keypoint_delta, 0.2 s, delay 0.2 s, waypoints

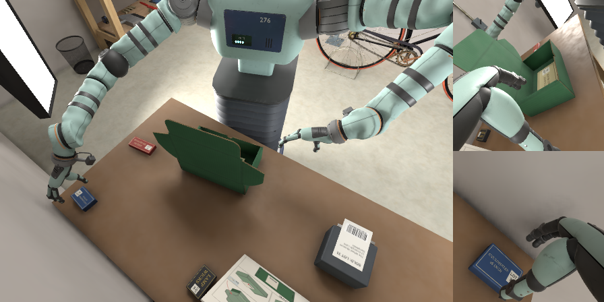R -525 680 322, -1 100 -1, -65 -1 -76, 72, tips 13 -3 105, 18 81 105, 3 81 105. L 193 608 419, -24 97 6, 97 24 -8, 81, tips 13 17 100, 18 -95 102, 4 -96 102. Base. Camera 761, -4 83 56, 100 5 0

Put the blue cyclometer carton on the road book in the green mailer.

R500540501502500502498500494t500500500i500500500m500499500 L499500499501500501500502497t500500500i500496497m500499500 B499500500
